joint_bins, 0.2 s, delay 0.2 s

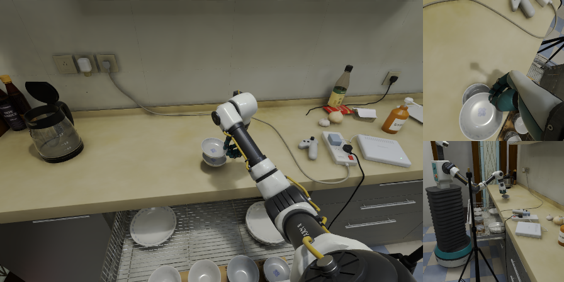R joints 33 37 87 29 -109 122, 518 -484 974, 49 38 -78, -38 -72 -59, 0, tips 16 47 122, 20 58 124, 4 58 124, -12 54 120, -27 59 109. Torso joints 373. Base. Head -38 37. Camera 72 -59 1487, 62 -49 -62, -61 -79 1

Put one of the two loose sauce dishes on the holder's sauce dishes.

109 134 148 134 131 114 0 128 128 128 128 128 128 128 128 128 128 128 128 128 128 128 128 128 128 128 128 128
